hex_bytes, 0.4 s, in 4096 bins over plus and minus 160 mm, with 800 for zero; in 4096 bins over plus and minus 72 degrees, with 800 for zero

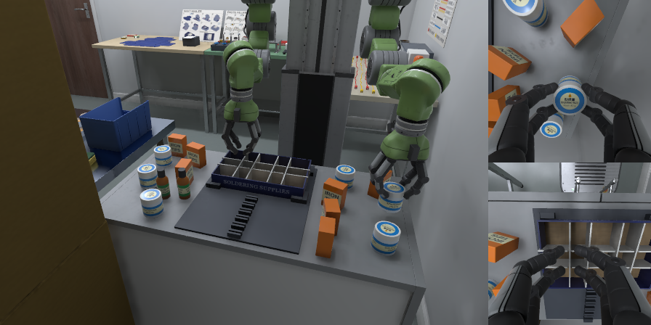R -9 439 856, 0 100 0, 97 0 -26, 14, tips 18 -15 146, 18 15 146, -18 15 146, -18 -15 146. L 348 439 637, 0 100 0, 100 0 -3, 33, tips 19 25 146, 18 -25 146, -18 -24 146, -18 24 146. Base. Camera 522, 0 50 87, 100 1 0

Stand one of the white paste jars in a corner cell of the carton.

80080662D800800800E35800800800800800800800800800800800800801805633800800800DA180080080080D8057FC80D80180580680080D800800800
